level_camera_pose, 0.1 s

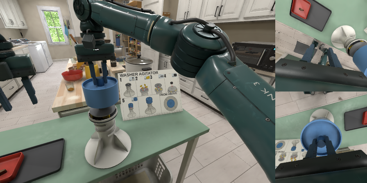R -133 157 383, 0 100 -1, -91 0 -41, 25. L -317 173 265, 0 100 -1, 79 1 61, 43. Base. Camera 503, 0 47 88, 100 0 0
R467539346500600499409500459025 L421543316500600499579501561043 B500500500

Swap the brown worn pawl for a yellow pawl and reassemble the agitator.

R465543345499600499409499459000 L415543313500600498578501563043
